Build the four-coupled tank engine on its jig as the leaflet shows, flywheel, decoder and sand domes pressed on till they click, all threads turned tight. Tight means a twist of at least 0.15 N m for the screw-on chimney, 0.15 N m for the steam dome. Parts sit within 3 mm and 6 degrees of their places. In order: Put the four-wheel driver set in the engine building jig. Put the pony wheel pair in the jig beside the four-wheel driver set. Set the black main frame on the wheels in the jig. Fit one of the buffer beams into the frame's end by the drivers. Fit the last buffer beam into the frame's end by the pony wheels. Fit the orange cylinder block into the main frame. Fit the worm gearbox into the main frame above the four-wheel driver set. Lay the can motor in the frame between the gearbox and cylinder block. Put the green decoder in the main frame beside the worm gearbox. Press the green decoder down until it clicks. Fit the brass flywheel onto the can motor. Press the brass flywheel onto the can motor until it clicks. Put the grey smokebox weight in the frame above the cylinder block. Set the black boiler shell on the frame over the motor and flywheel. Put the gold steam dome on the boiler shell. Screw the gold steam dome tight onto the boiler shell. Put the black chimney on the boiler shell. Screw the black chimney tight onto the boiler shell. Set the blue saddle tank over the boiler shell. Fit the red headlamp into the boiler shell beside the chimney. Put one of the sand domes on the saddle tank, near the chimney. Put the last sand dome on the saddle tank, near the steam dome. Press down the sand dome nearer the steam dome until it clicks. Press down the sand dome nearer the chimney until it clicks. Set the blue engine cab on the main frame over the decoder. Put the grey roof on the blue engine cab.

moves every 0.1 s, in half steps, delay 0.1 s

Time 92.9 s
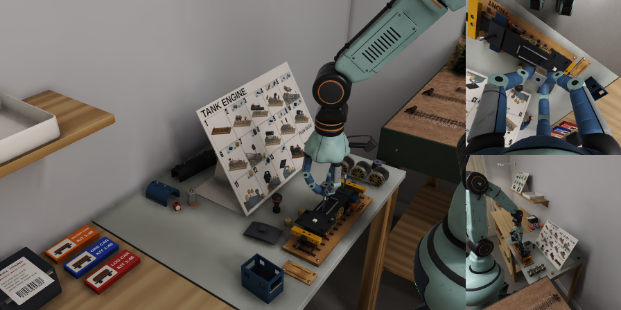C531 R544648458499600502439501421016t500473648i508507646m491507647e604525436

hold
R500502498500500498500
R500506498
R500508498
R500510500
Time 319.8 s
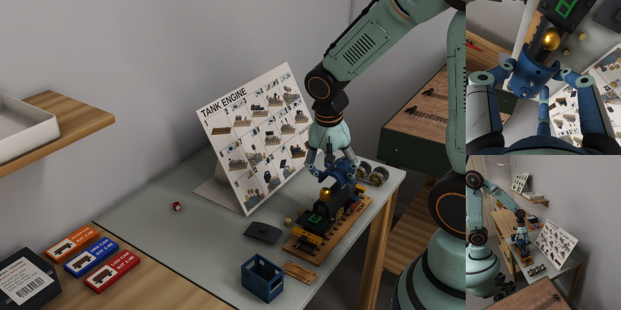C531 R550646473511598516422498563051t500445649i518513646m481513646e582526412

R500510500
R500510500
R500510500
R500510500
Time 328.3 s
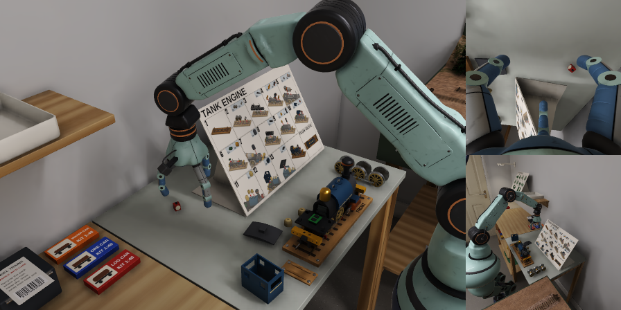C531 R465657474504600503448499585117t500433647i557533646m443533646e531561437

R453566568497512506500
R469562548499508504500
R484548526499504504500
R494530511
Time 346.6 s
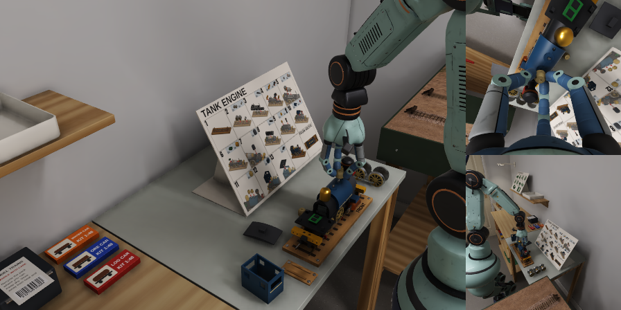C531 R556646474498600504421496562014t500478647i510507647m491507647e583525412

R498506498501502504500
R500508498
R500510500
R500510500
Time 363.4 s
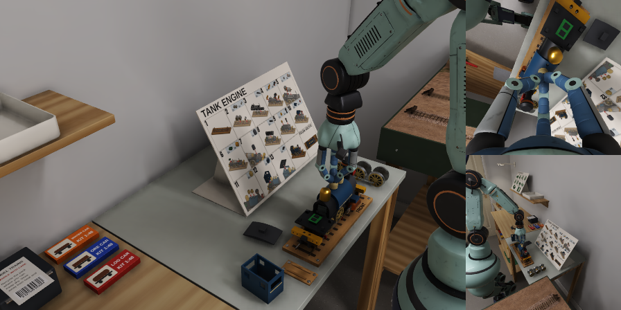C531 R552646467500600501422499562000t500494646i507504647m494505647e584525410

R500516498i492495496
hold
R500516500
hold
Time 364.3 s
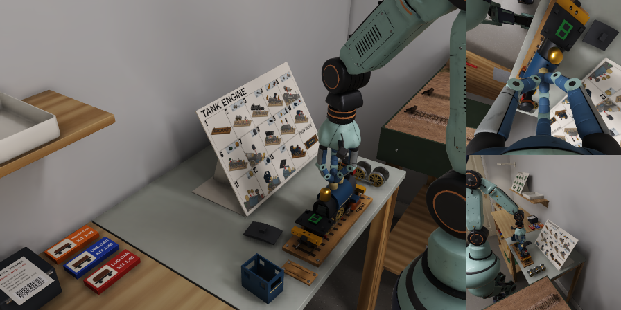C531 R553645468499600501420499560000t500495647i506505647m494505647e584525410

R518498525500466500500i490493494m510492494
R517500523500470500500t500509495i489492493m512492493
R510500514500482498500t500510494i488492492m513491492
Rt500511494i487492491m514491491
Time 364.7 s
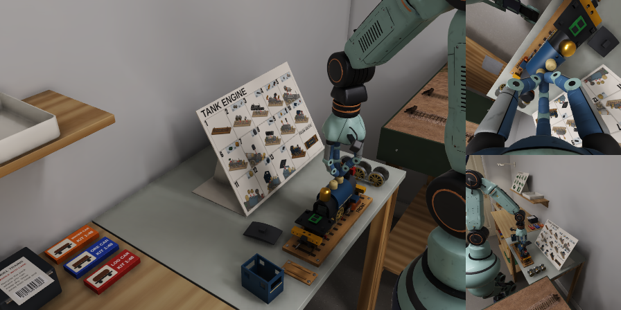C531 R557645473499600500408499540000t500495647i507504647m494505647e583525412

Rt500512493i485491490m515490490
Rt500510495i488493493m512492492
Rt500504498i496497498m505496497
R502504500m505497497
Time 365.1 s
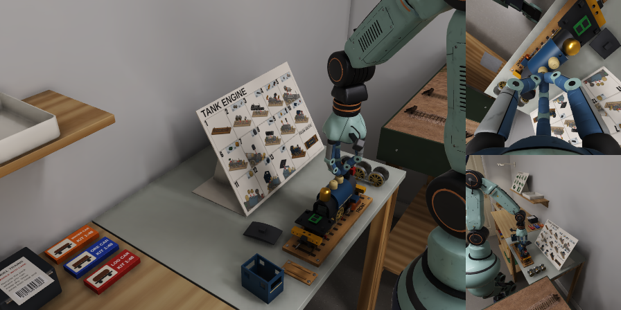C531 R557645473500600500408500540000t500495647i507504647m494505647e583525412

R502506500500502500500i495497497m505497497
R500506500
R500506500i495497497
R500508500t500504497m505497497
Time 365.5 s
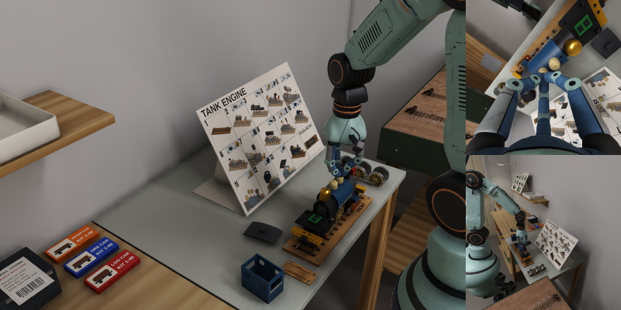C531 R557646473500600500409500541000t500494647i507505647m494505647e582526412

R500508500t500507496i492495495m508495495
R500510500
R500512498
R500514498t500508497m507495496
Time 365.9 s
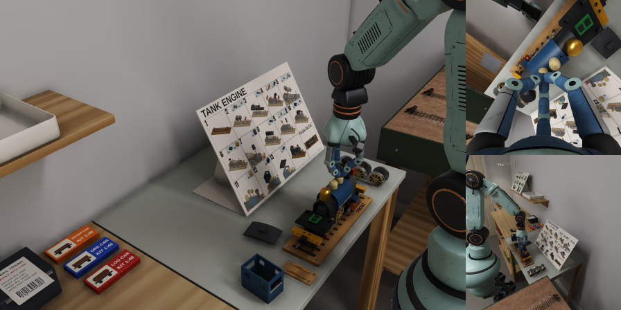C531 R557646473500600501409499541000t500494647i506504646m495505646e582526413

R500516498m507494496
R500516498
hold
hold
R500494500
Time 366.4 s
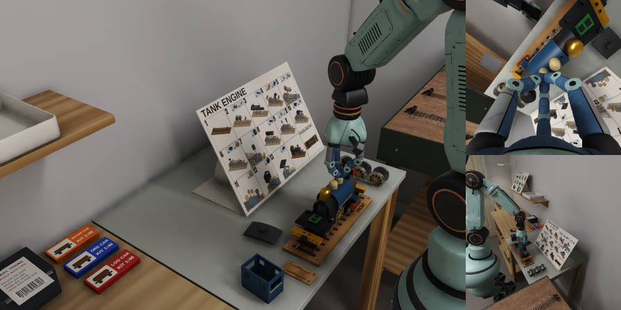C531 R557647473500600501409499541000t500495647i506505646m495505646e582526413

R498474498
R493460493500504500500m508493495
R486462484500506500500t500508496i491493495m510493495
R463482466500510500500t500509495i490493494m511492493
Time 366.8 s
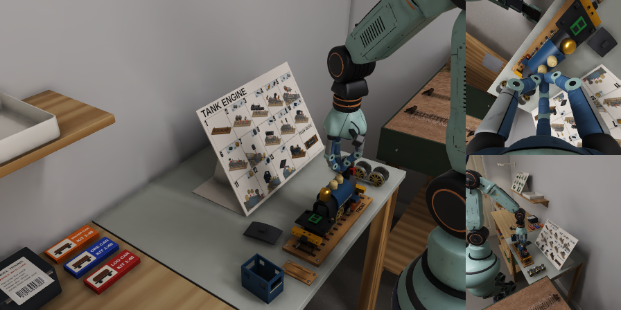C531 R555640471500600501410500543000t500495647i507505647m494505647e585525407

R437502446500514500500t500510495i488492493m512492493
R421518432500514500500t500511494i487492492m513491491
R414526424500514500500i486491491m514490490
R411528422500514502500t500509495i489493493m511492493
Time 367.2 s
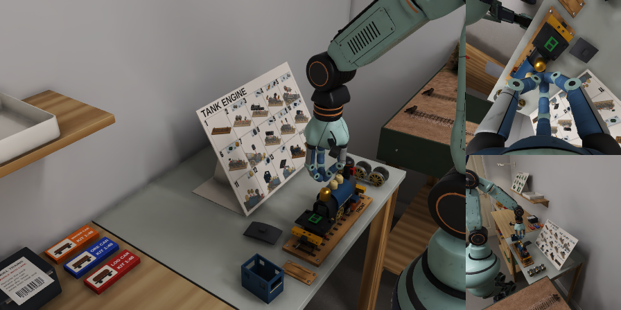C531 R539642457501600501415500552000t500495647i506504647m494505647e586525408

R409526420498514502500t500504497i495497497m505496497
R407524419498514502500m504496497
R405526421500514502500i495497497m505497497
R407530421500516502500i495497497m505497497
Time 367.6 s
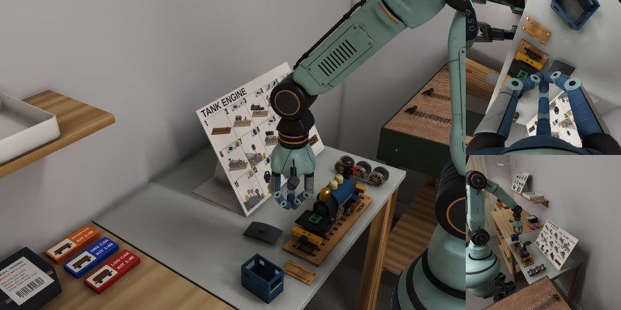C531 R519648440501600502421500561000t500494647i507504647m494505647e577527413

R414536426498516502500t500504498
R426544438498514502500
R444548453498512502500
R468544473498508502500
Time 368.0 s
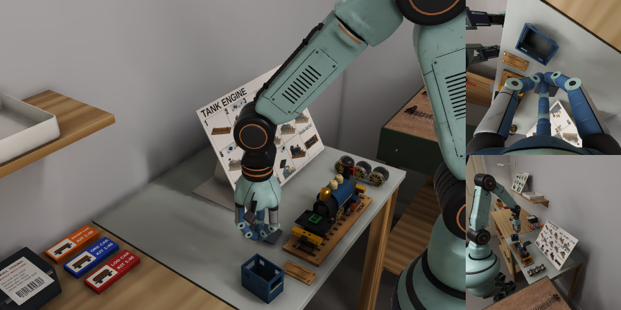C531 R502658425501600501428500570000t500494647i507504647m494505647e562532414

R486536488500504502500i495498497
R497520495
R500506500500500502500
hold
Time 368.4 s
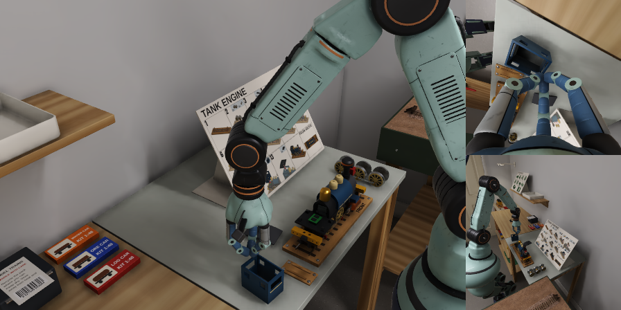C531 R501662425500600501429499570000t500494647i507505647m494505647e558534414

hold
Rt500493500i508505500m492504500
Rt500485498i512507500m488506500
Rt500477503i512507500m488506499
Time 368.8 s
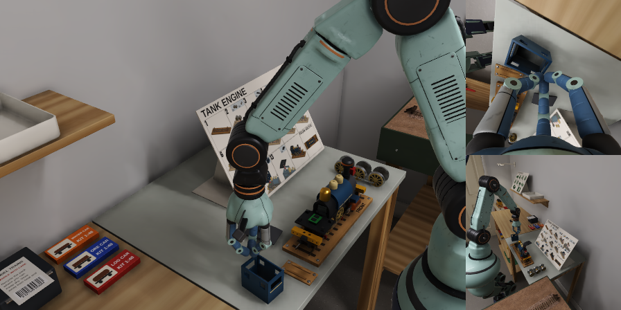C531 R501662425500600501429499570011t500488646i512508646m489507647e558534414

Rt500463506m491505500
Rt500463503
Rt500463498i501500500m498501500
Rt500471496
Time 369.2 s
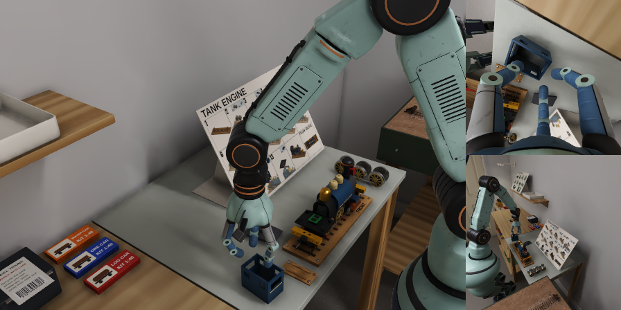C531 R501662425500600501429499570055t500439650i520512646m481512647e558534414

Rt500482498
Rt500489499
Rt500490498
Rt500490497
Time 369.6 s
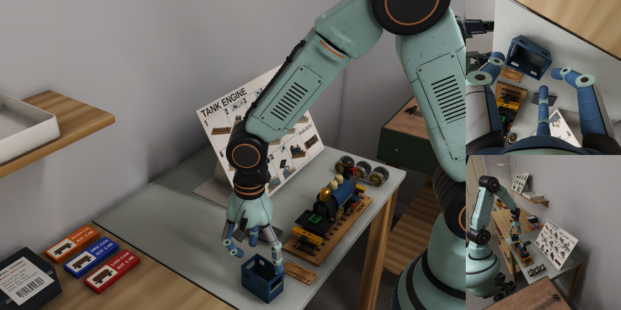C531 R501662425500600501429499570067t500421647i519512646m481512646e558534414

Rt500491497
R500502500t500498500
R498516498498500500500t500499500
R497528495498500502500t500499500
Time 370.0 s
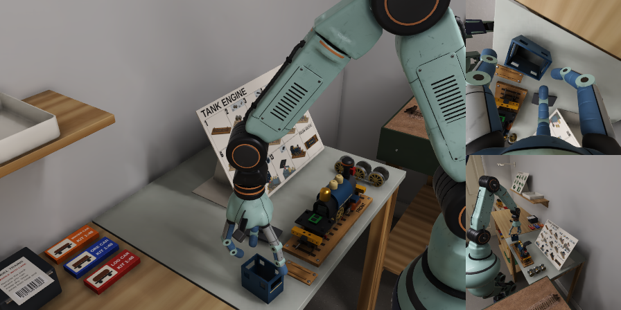C531 R501664424500600500429500570070t500416646i519512646m481512646e557534415

R496532497t500497499
R498528498t500497499
R500516500t500497499
R500504500t500497499
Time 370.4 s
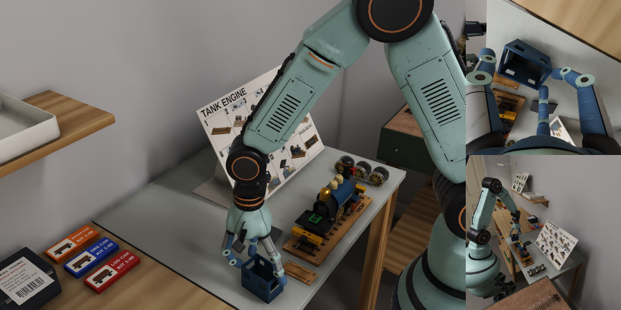C531 R500669424499600500429500570073t500412645i519512646m481512646e553537415

Rt500497499
hold
Rt500498498
hold
hold
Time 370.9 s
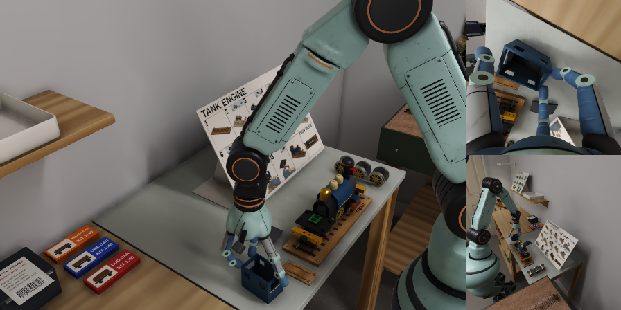C531 R500669424499600500429499570075t500409643i519512646m481512646e553537415

Rt500504501
Rt500506502
Rt500507502
Rt500507502
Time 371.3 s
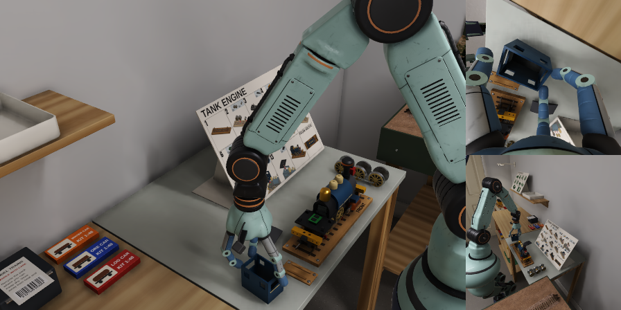C531 R500669424499600500429499570072t500413644i519512646m481512646e553537415

Rt500508502
Rt500508502
Rt500508501
Rt500507501
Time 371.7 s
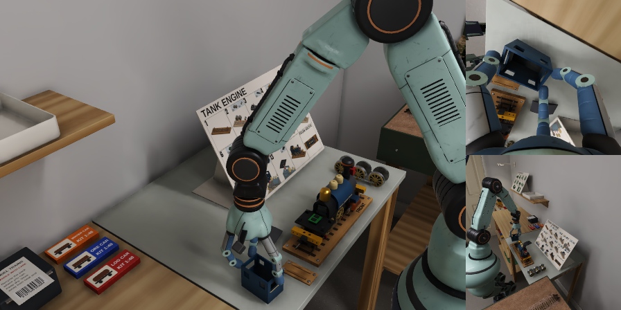C531 R500669424499600500429499570066t500422646i519512646m481512646e553536415

Rt500508501m499499500
Rt500511502i501498501m499498501
Rt500513502i501496500m499496500
Rt500514502i502494500m499494500
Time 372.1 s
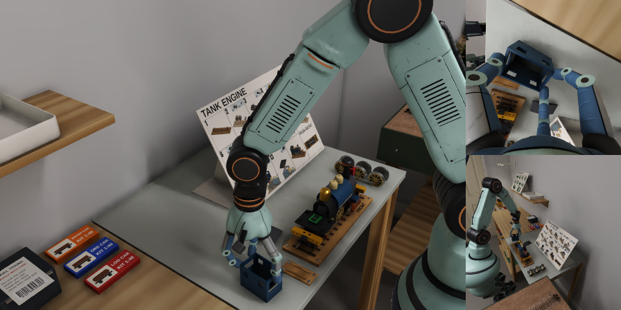C531 R500669424499600500429499570064t500428646i520514647m480514647e553536415

Rt500514502i501494499m500493499
Rt500514502i500493498m501493499
hold
R500500500
R504484503
R507464507
R523440522500498500500
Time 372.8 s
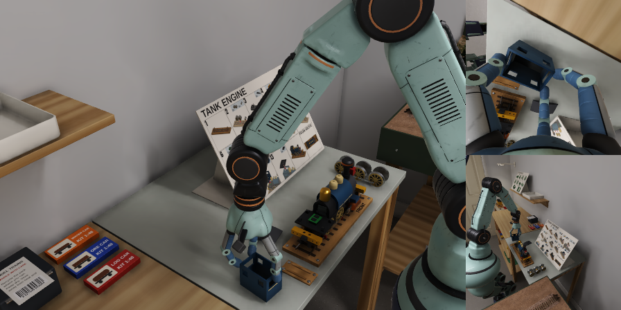C531 R501666424499600500429499570064t500429646i520514647m480514647e556535415

R541424538500496500500
R557418553500494500500
R563420562500494500500
R567424565502494500500
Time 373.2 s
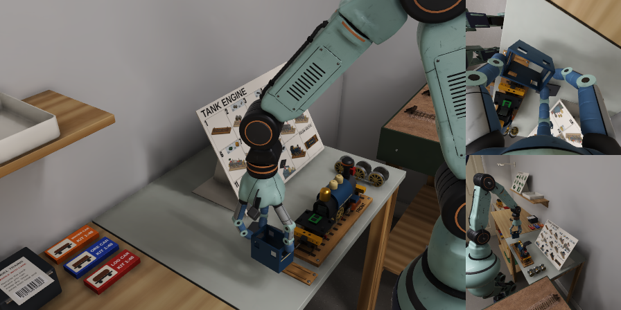C531 R512648435498600500426499567064t500429646i520514647m480514647e575527413

R571426567502494498500
R569434565502494498500
R565442564502494498500
R557464553502496498500
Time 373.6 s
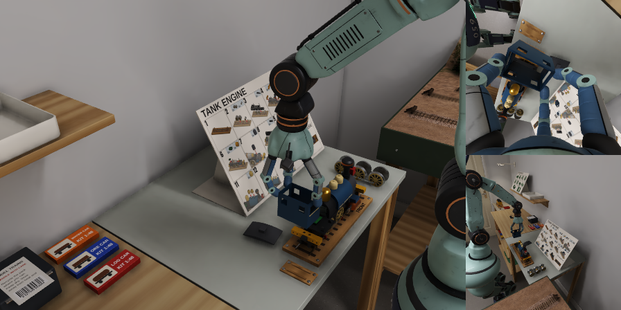C531 R526634448497600501423498564064t500429646i520514647m480514647e589524406

R544486543502496498500
R526506526
R511520510
R502516502
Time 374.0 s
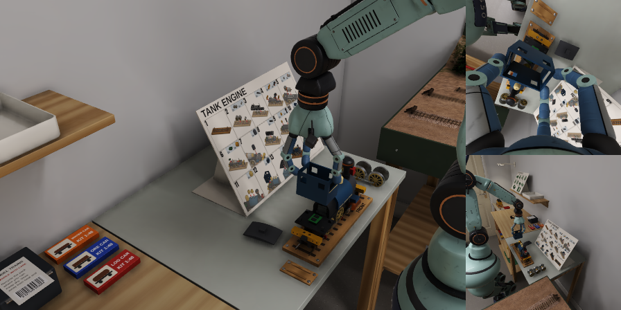C531 R534632455498600501422498562064t500429646i520514647m480514647e590524405

hold
R500500500
hold
hold
R498504500
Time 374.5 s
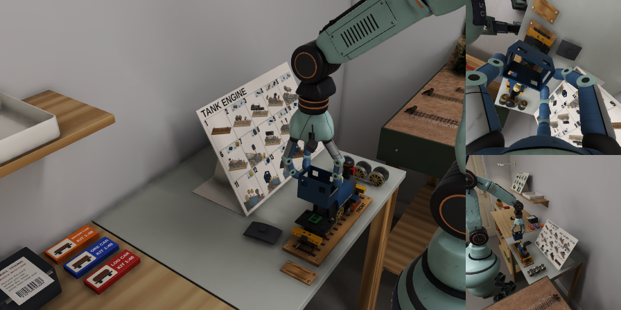C531 R534634456498600502422498562064t500429646i520514647m480514647e589524405

R498506502502500498500
R498508502
R500510500
R500512500
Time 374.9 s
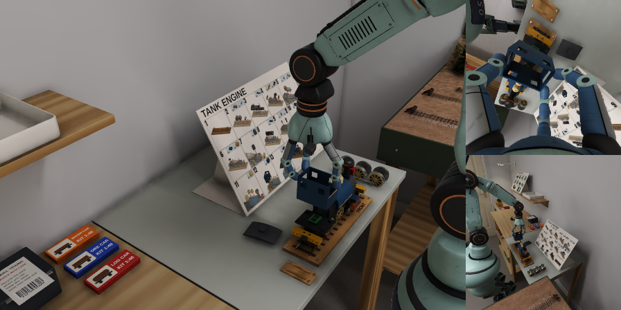C531 R534636456499600503422497562064t500429646i520514647m480514647e588524406

R500512500
R500510500
R500510500
R500510500
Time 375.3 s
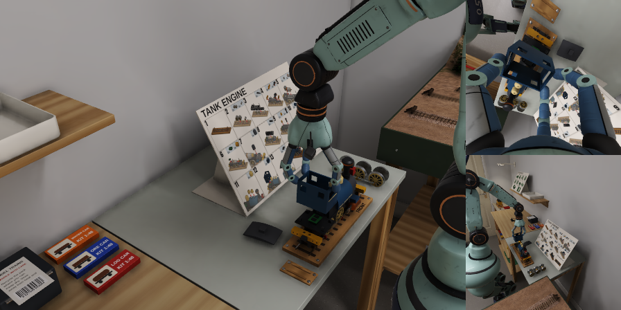C531 R534638456499600503422497562064t500429646i520514647m480514647e587525407

R500512500
R500512500
R500510500
R500510500
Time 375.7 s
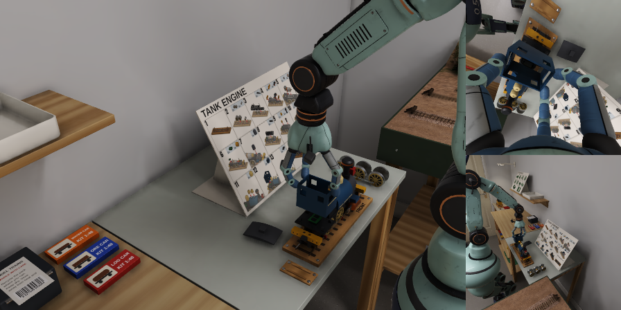C531 R534641456499600503422497562064t500429646i520514647m480514647e586525408

R500510498
R500512500
R502512500
R502512500
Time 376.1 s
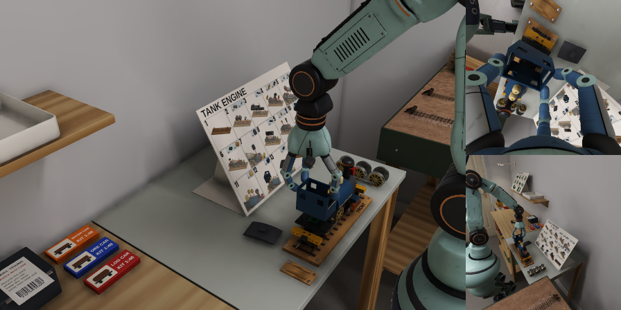C531 R534644456499600503422498562064t500429646i520514647m480514647e584525409

R500510500
R498510500
R500510500
R500510500
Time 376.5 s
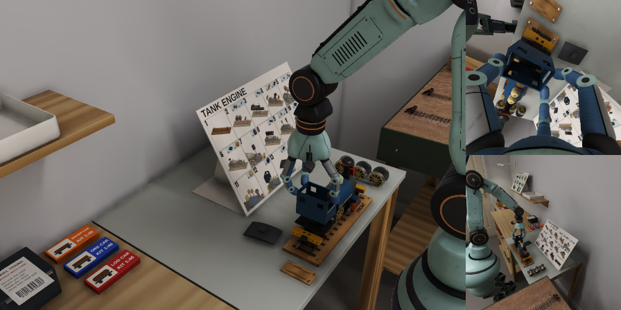C531 R534646456499600503422498562064t500429646i520514647m480514647e583525410

R500512500
R500512500
R500510500
R500510500
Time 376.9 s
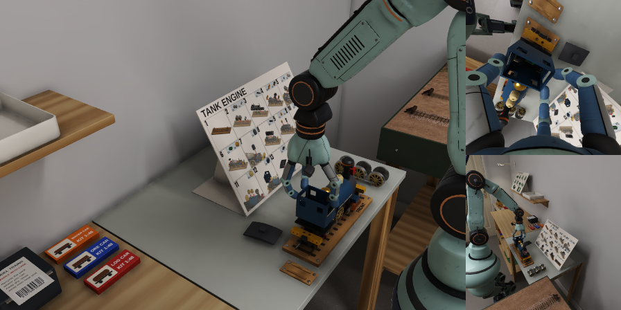C531 R534648456499600503422498562064t500429646i520514647m480514647e581526412

R500512500
R500512500
R500510500
R500508500
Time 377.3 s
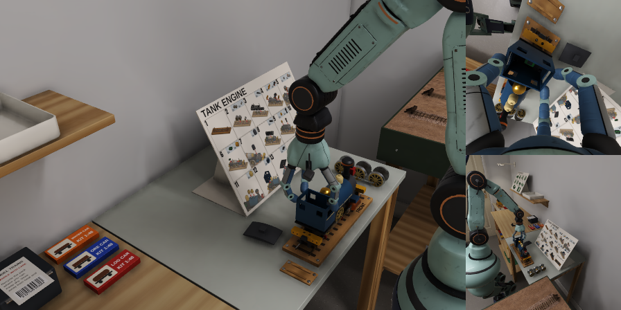C531 R534651456499600503422498562064t500429646i520514647m480514647e580526413

R500504500
R500502500
R500502500
hold
R500502500
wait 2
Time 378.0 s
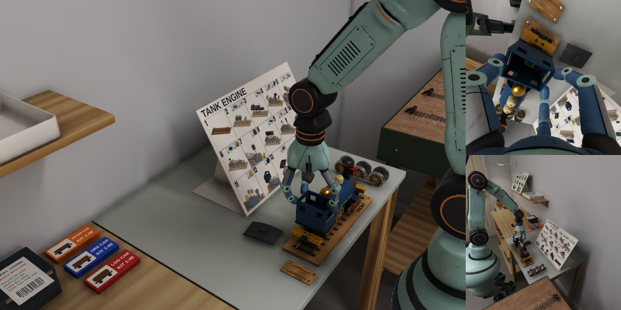C531 R534651456499600503422498562064t500429646i520514647m480514647e579526413

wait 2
Rt500512502i499495499m502495499
Rt500505501i500497500m500497500
Rt500499500i501500500m499500500
Rt500497500i503501500m497501500
Rt500496500i505502500m496502500
R500502500t500492499i520510500m480510499
Rt500490499i537519499m462520498
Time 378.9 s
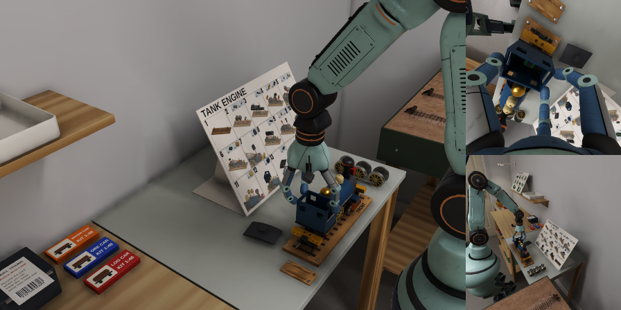C531 R534652456499600503422498562072t500424646i523516647m477516648e579526414

Rt500493500i542522500m457523499
Ri533517499m467517499
Rt500501501
hold
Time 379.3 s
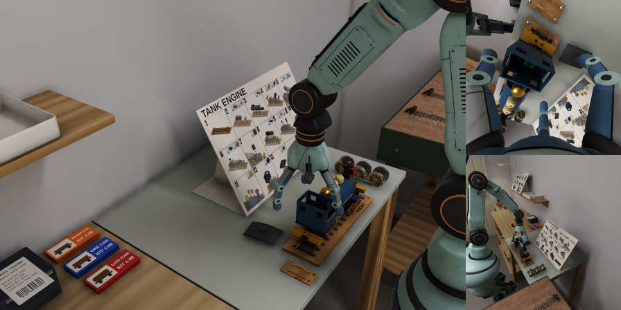C531 R534652456499600503422498562142t500416646i569540647m431540647e579526414

Rt500502501
hold
hold
Rt500501500
hold
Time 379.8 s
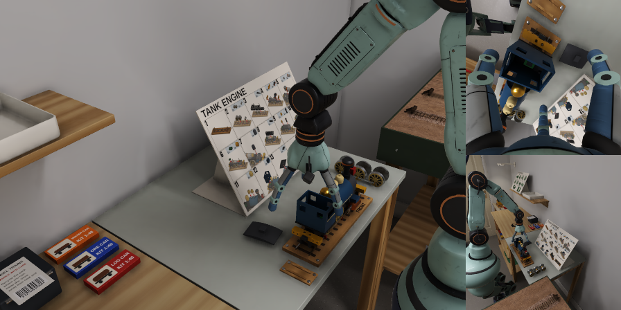C531 R534652456499600503422498562142t500418647i571541647m429541647e579526414

hold
R500488500
R500474500
R500470500
R502474500
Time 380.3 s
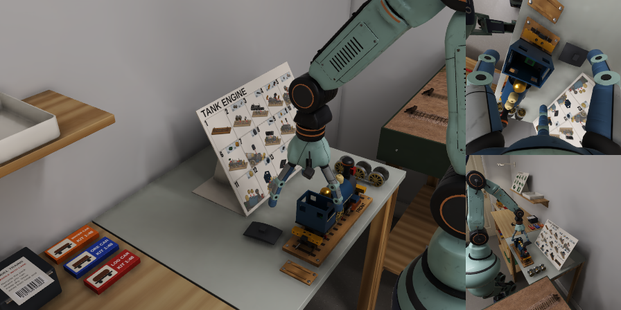C531 R534647456499600503422497562142t500418647i571541647m429541647e582526411

R502482500
hold
hold
hold
hold
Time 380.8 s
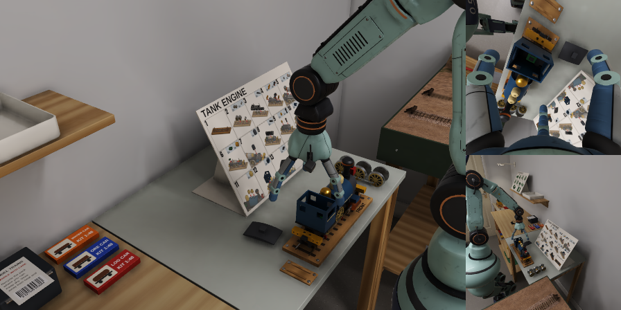C531 R534645456499600503422498562142t500418647i571541647m429541647e583525410

hold
Rt500504500i494497501m506497501
Ri479488506m521488506
Rt500504500i474485506m525485506
Rt500505500i474485504m525485504
Rt500506500i477487500m522487500
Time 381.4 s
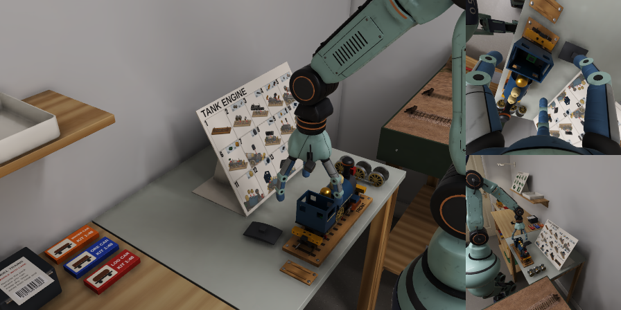C531 R534645456499600503422498562107t500424647i547527653m453527653e583525410

Rt500507500i483490498m517490498
Rt500510500i487493497m513493497
Ri490494496m510494496
Ri492496496m508495496
